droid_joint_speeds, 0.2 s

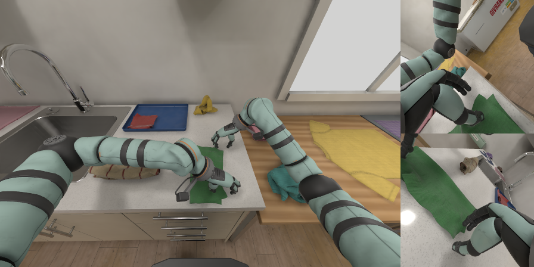R joints 56 29 -20 87 111 -114 -4, 530 -95 944, 0 0 -100, 8 100 0, 33, tips 12 16 105, 17 62 105, 4 63 106. L joints 80 39 -72 121 87 -56 19, 342 -73 940, 6 -12 -99, 7 99 -11, 44, tips 13 -11 105, 18 -67 105, 4 -68 105. Torso joints 235. Base. Head 0 35. Camera 153 0 1365, 73 0 -68, 0 -100 0

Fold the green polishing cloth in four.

[-0.08, 0.04, -0.01, 0.14, 0.01, 0.01, 0.05, 0.59, 0.000, 0.000, 0.000, 0.000, 0.000, 0.000, 0.000, 0.000, 0.000, 0.14, -0.11, -0.07, -0.10, 0.03, -0.14, 0.20, 0.51, 0.000, -0.009, 0.000, 0.000, 0.014, 0.000, 0.000, 0.013, 0.000, 0.000, 0.000, 0.000, 0.00, 0.00, 0.00]
